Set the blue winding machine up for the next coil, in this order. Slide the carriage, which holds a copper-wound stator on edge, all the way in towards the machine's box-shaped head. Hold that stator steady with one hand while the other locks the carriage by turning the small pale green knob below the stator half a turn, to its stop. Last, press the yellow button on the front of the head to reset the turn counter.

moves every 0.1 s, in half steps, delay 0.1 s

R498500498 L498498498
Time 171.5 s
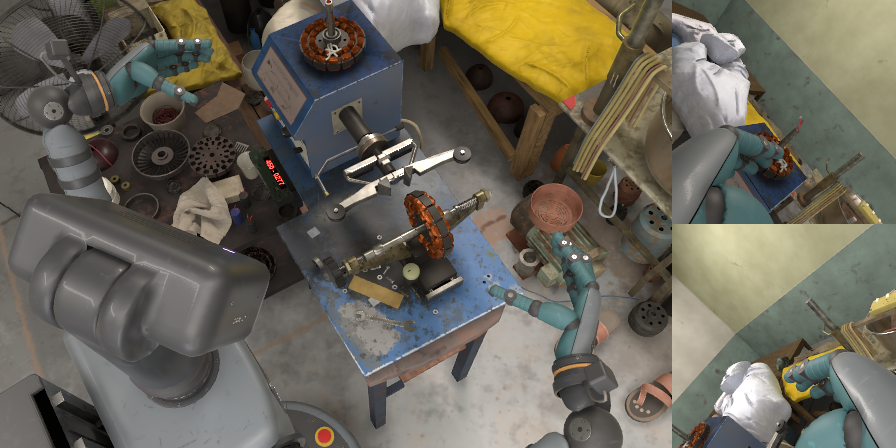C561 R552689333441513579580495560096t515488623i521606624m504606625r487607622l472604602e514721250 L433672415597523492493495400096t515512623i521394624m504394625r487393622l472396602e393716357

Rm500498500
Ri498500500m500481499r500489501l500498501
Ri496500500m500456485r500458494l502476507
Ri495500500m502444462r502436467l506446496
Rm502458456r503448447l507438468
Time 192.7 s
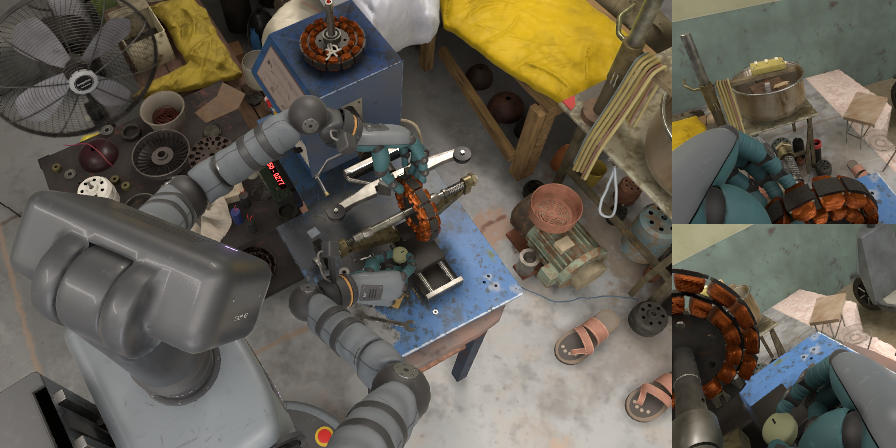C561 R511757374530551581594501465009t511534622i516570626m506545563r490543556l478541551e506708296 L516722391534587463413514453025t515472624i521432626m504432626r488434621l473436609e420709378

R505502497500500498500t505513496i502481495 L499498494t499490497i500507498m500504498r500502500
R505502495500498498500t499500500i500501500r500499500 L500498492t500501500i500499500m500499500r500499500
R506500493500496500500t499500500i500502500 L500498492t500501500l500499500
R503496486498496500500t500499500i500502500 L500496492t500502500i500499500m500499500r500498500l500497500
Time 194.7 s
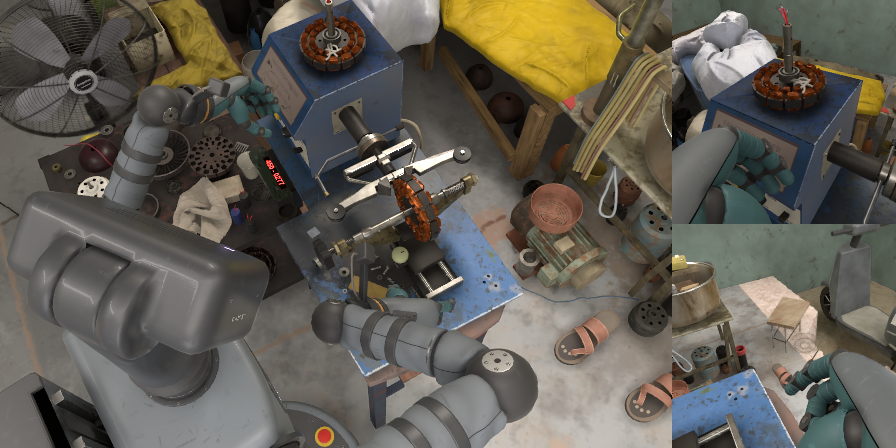C561 R520738344519579559595500469054t515499624i515594625m506543574r490541565l478539559e533675289 L453711421556583495485504401036t515477624i521427625m504425625r487425622l472423609e390713359

L428578568497458485500i500497500
L440584569497458485500
L452590570499456484500
L467596569502452482500
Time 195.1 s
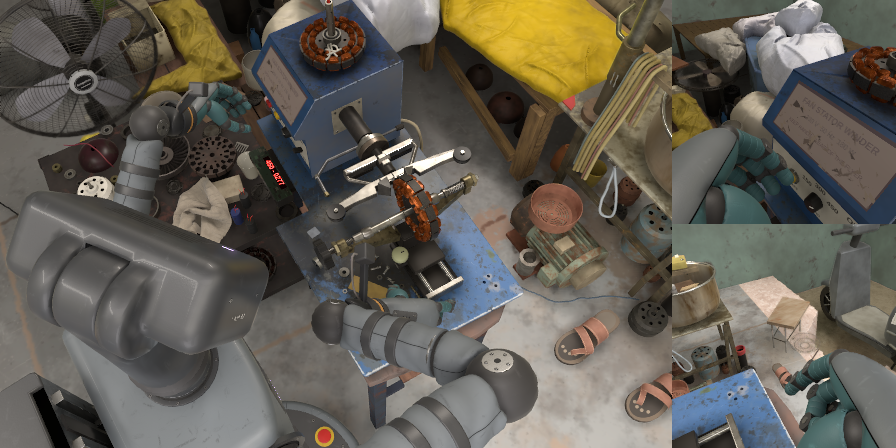C561 R520738344519579559595500469054t515499624i515594625m506543574r490541565l478539559e534675289 L438728437564576512517501401039t515479624i521426625m504426625r487425622l472423610e393720349

L480600565503452484500
L497590554507456487500
L507576542506462489500
L513554527506472491500
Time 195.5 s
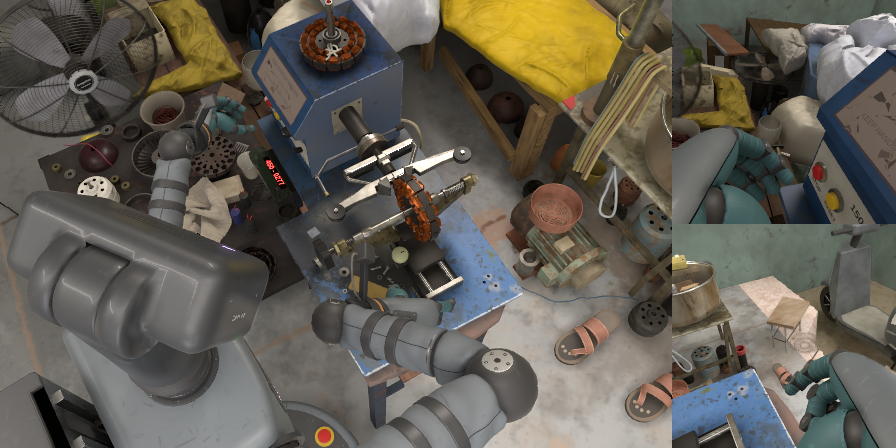C561 R520738344519579559595500469054t515499624i515594625m506543574r490541565l478539559e534675289 L435747452565567536548500412039t515480624i521425625m504426625r487425622l472423610e407727347

L511534515505482495500
L505518505502490498500
hold
hold
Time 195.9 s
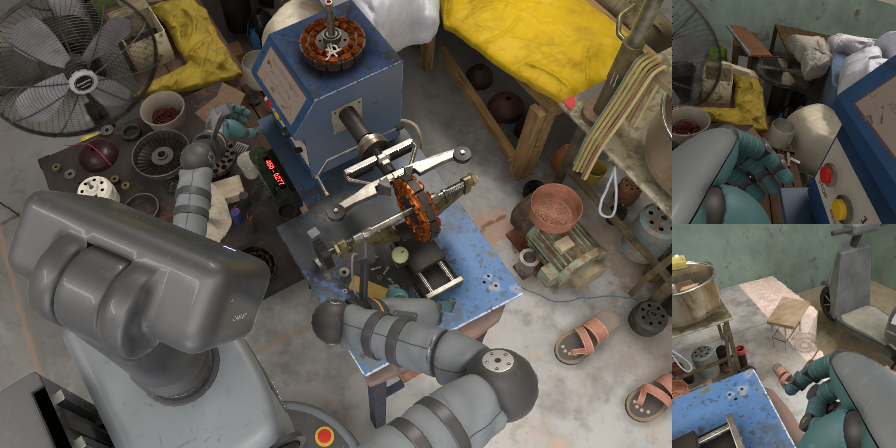C561 R520738344519579559595500469054t515499624i515594625m506543574r490541565l478539559e533675289 L436754456562564545558500419039t515480624i521425625m504426625r487425622l472423610e418729347

hold
Lt504499501i500496501m500499500
Lt527486499i501479500m500487503r500495501l500499499
Lt548464487i503457492m500462501r499482501l497490498
Lt548445469i505441475m500440490r497451491l493476493
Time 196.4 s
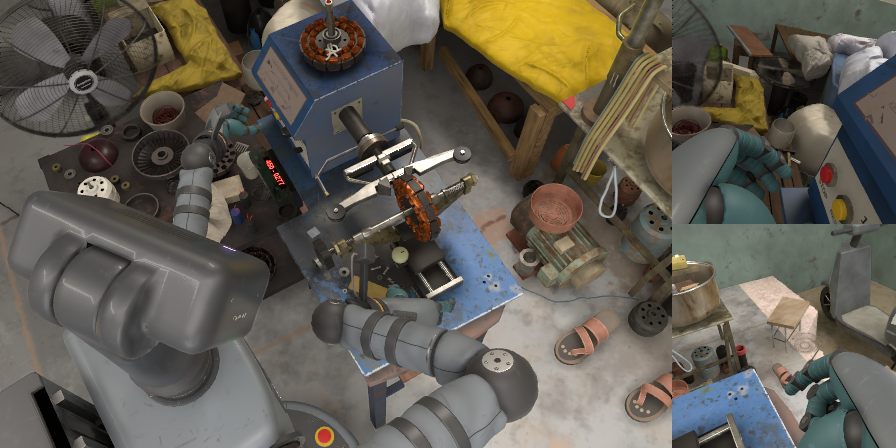C561 R519738344519579559595500469054t515499624i515594625m506543574r490541565l478539559e533675289 L436754456562564545558500419042t523478625i521419626m504423626r487424622l472423609e418729347

Lt522436456i504455475m500441479r496446484l490463484
Lt495447461i503476481m501459477r497458481l491466479
Lt486468476i501492492
Lt494490491i499501501m500495495l498491491
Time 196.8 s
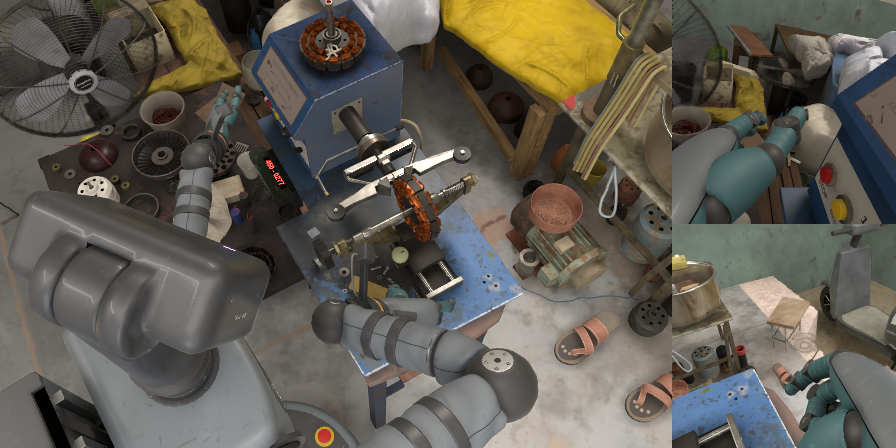C561 R519738344519579559595500469054t515499624i515594625m506543574r490541565l478539559e533675289 L437754456562564545558500419033t566404578i526360601m504351607r483365607l462383592e418729347

Lt496506505i493522518m499521514r500507505l499499499
L500498498t493522513i490555529m499569519r502545517l501518513
Lt481536513i493580522m501599487r505587496l510562513
Lt470544502i498572507m502581459r506585460l516578484
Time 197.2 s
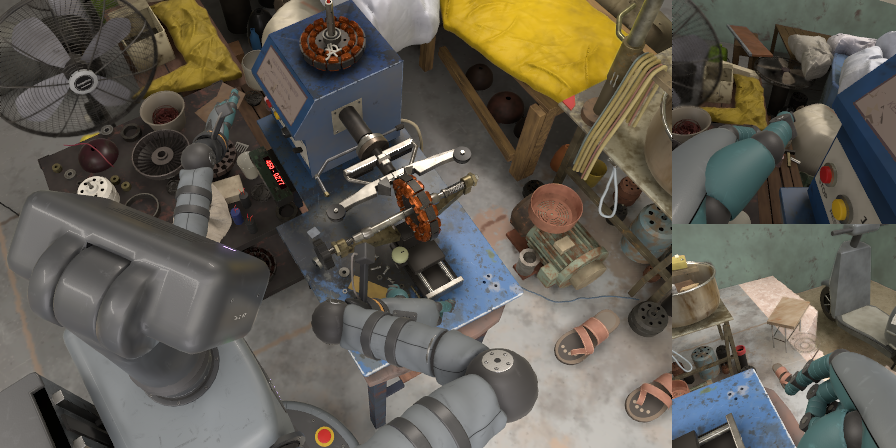C561 R520738344519579559595500469054t515499624i515594625m506543574r490541565l478539559e533675289 L437754456562564545558500419002t555411585i518394624m503395625r484390618l461389596e418729347

Lt472537495i500543497m502540456r505551450l514559460
Li501515497l509523461
Lt490511496i500503499m501502493l504503482
Li500503499m500500495r500500494l501500495
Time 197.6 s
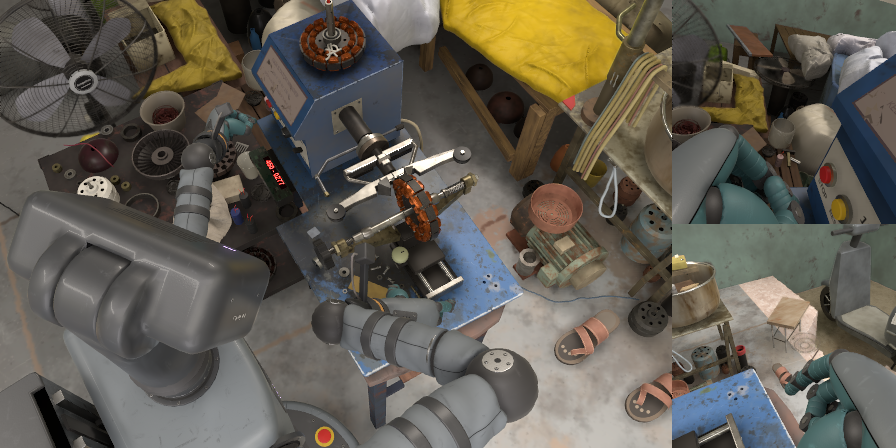C561 R520738344519579559595500469054t515499624i515594625m506543574r490541565l478539559e533675289 L437754456562564545558500419000t526454584i517449625m506457579r490460571l477461563e418729347

L504500499t497502498m500500496l500500498
L512504503m500500497
L521508507t499501499l500500499
L527510510
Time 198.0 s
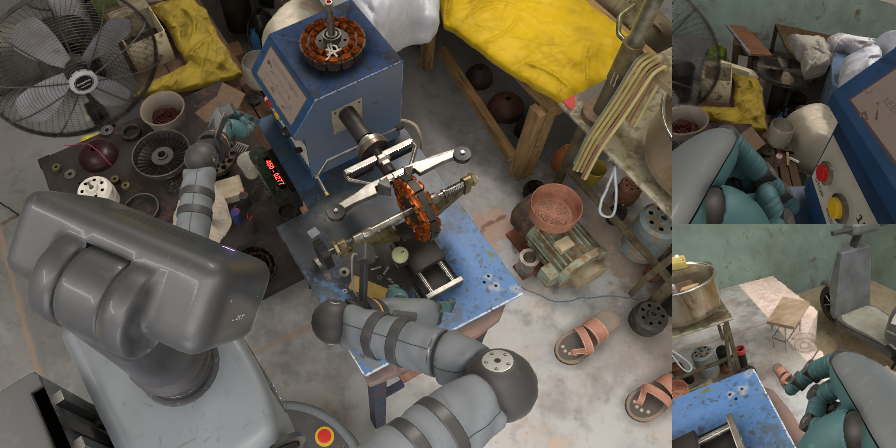C561 R519738344519579559595500469054t515499624i515594625m506543574r490541565l478539559e533675289 L438755456562564545558500419000t521456581i517452624m506457575r490460566l477461560e419729347

L528510512
L526506512
L521500509
L517498506
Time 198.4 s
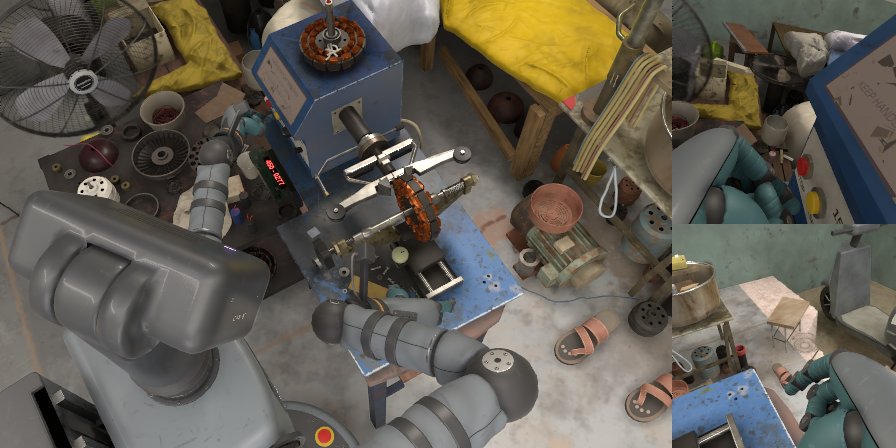C561 R520738344519579559595500469054t515499624i515594625m506543574r490541565l478539559e533675289 L444757460562564545558500419000t521456580i517452624m506457575r490460566l478461560e424728350

L513498505
L513498505
L513498505
L513498505
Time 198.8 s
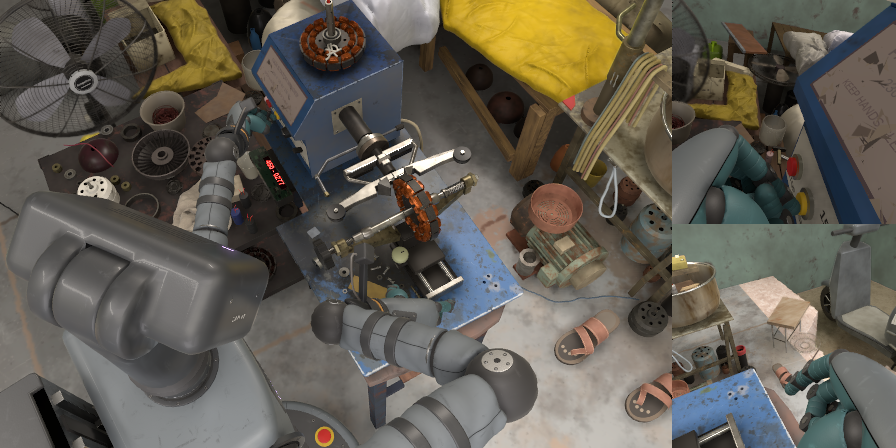C561 R519738344519579559595500469054t515499624i515594625m506543574r490541565l478539559e533675290 L446757461562565545559500419000t521456580i517453624m506457575r490460566l478461560e426727352

L514498503
L516496503
Li500498501
hold
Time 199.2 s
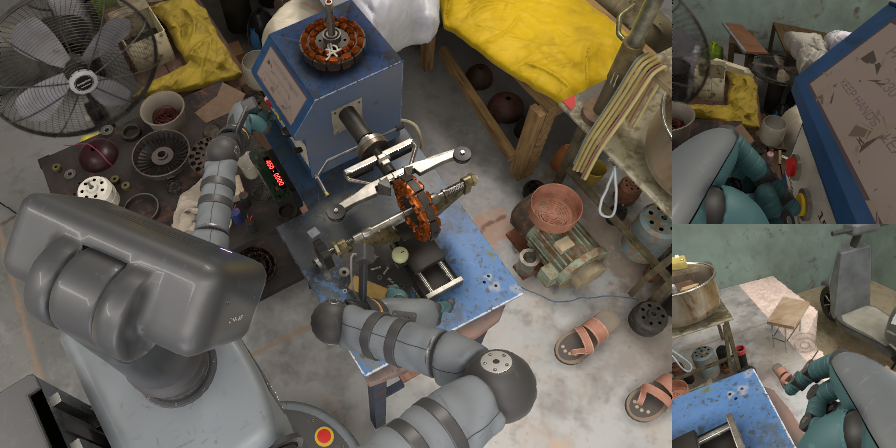C561 R519738344519579559595500469054t515499624i515594625m506543574r490541565l478539559e533675289 L447757461561565545559500419000t521456580i517454624m506457575r490460566l478461560e427727353

Li499497501
hold
Li499496501
L506496499
L488492489i499496501
L464480478500502502500i499495502
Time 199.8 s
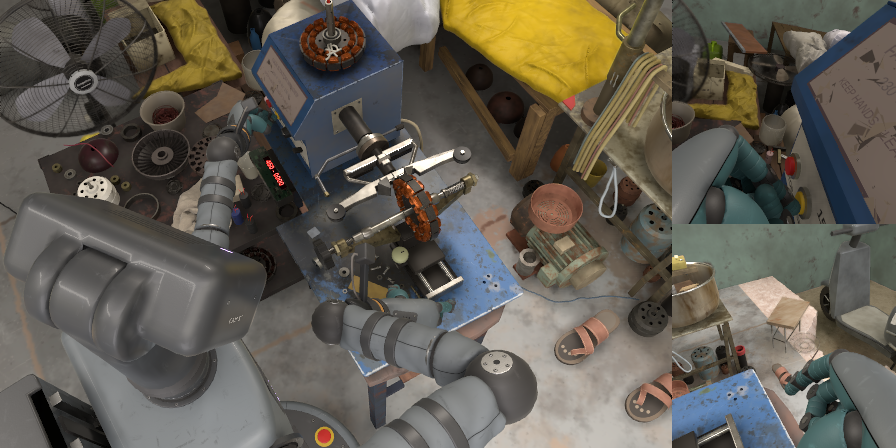C561 R520738344519579559595500469054t515499624i515594625m506543574r490541565l478539559e534675289 L447757461562565545559500419000t521456580i517453624m506457575r490460566l478461560e427727352

L446468468496504507500i499496501
L439454462491506512500i500499500
L444442464488508516500i500502499
L457438470488510518500i501503499
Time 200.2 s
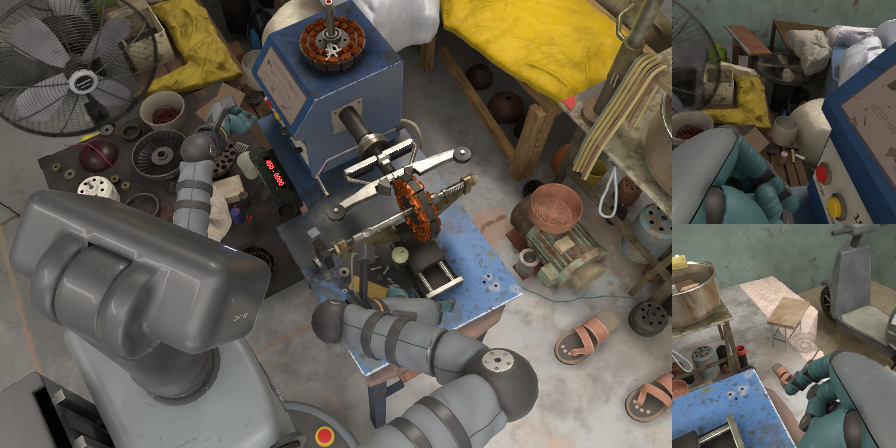C561 R519738344519579559595500469054t515499624i515594625m506543574r490541565l478539559e533675289 L436749454558571539556500417000t521456580i517450625m506457575r490460566l478461559e419728348

L472442476490510516500i501503499
L481450482491508512500
L490464488494506509500
L495478493497504505500i500501500
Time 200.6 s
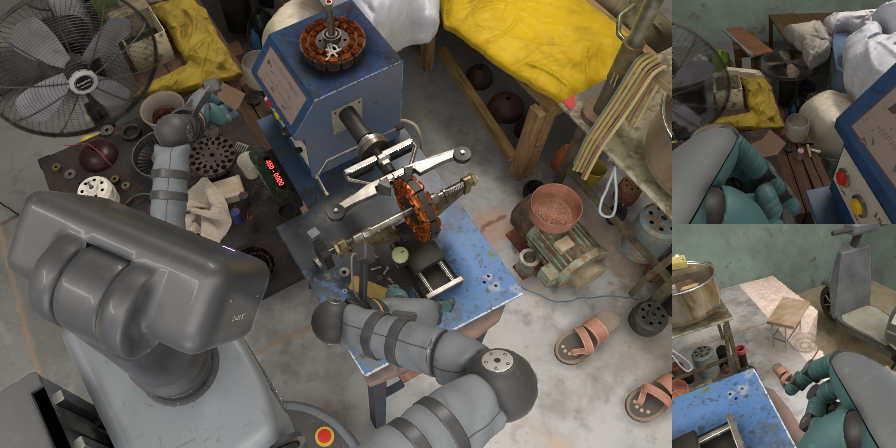C561 R519738344519579559595500469054t515499624i515594625m506543574r490541565l478539559e533675289 L429738449552580531551500414000t521456580i518454624m506457575r490460566l478461559e410726350

hold
L498496498i499500500
Li499498501
hold
Lt500500502i499496501
Lt499502518i499483504m500499511r500501505l500500501
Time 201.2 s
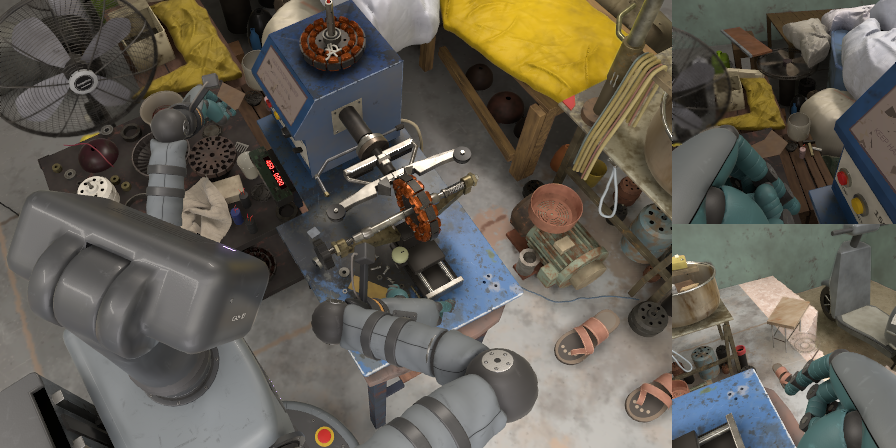C561 R519738344519579559595500469054t515499624i515594625m506543574r490541565l478539559e533675289 L429737449551581529550500413000t521456580i517452624m506457575r490460566l478461559e409725351

Lt497519538i500461504m499491531r500499524l501503514
Lt495542541i502453502m498462547r498473550l499490539
Lt495552525i504461497m498440538r497445550l494458547
Lt497538507i502478496m499447519r497436529l493437529
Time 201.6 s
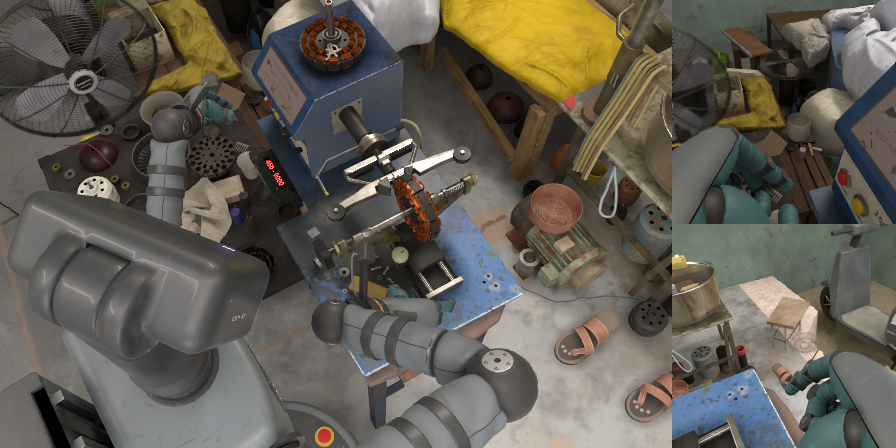C561 R520738344519579559595500469054t515499624i515594625m506543574r490541565l478539559e533675289 L429737449551581529550500413023t518472617i517421629m505448606r490459593l478464576e409725351

Lt499519498i503485496r500463508l495445505
Lt500507498i502490497m500490499r501482498l500476495
Lr501492498l501490495
Lr500494498l500495497
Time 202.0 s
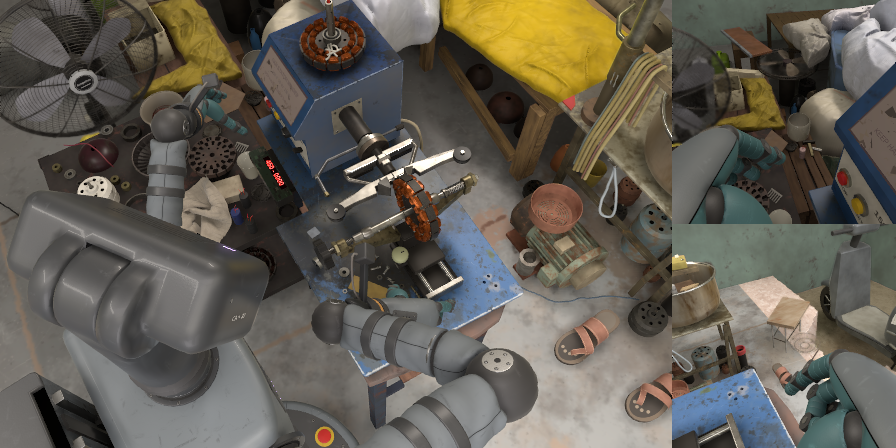C561 R519738344519579559595500469054t515499624i515594625m506543574r490541565l478539559e533675289 L429737449551581529550500413096t515510623i521398626m504395625r487399623l472401605e409725351

hold
hold
hold
hold
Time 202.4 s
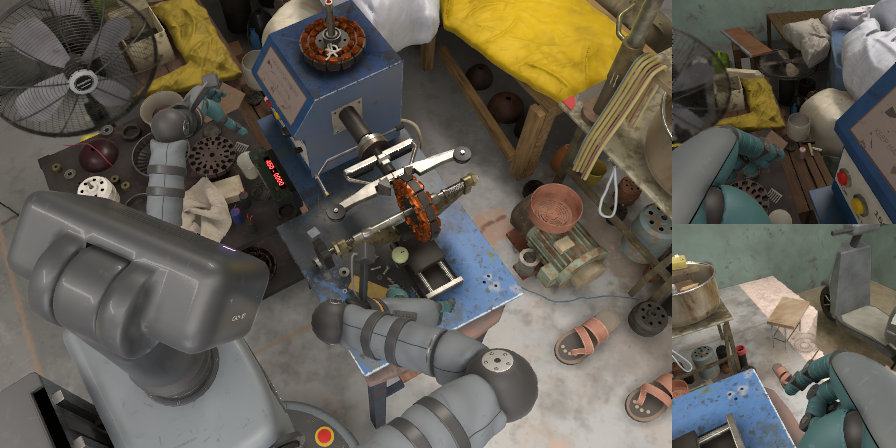C561 R519738344519579559595500469054t515499624i515594625m506543574r490541565l478539559e533675289 L429737449551581529550500413096t515512623i521397625m504394625r488393621l472399604e409725351

hold
hold
hold
hold
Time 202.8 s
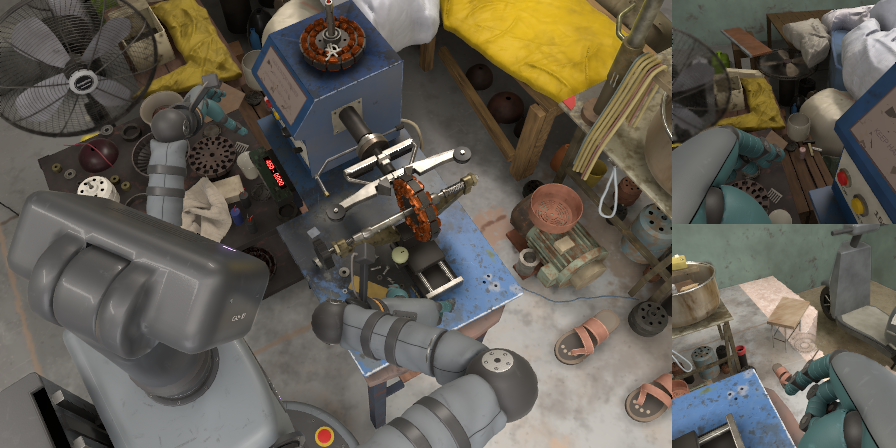C561 R519738344519579559595500469054t515499624i515594625m506543574r490541565l478539559e533675289 L429737449551581529550500413096t515512623i521397625m504394625r488393621l472398604e409725351

hold
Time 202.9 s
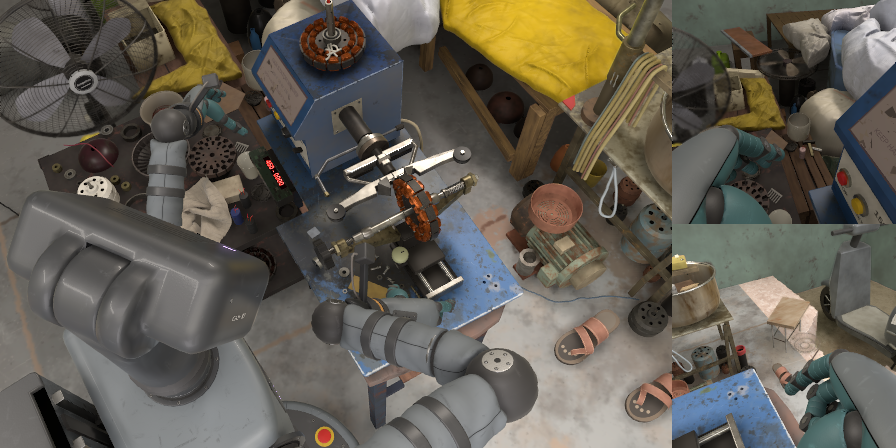C561 R519738344519579559595500469054t515499624i515594625m506543574r490541565l478539559e533675289 L429737449551581529550500413096t515512623i521397625m504394625r488393621l472398604e409725351

hold
hold
hold
hold
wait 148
done
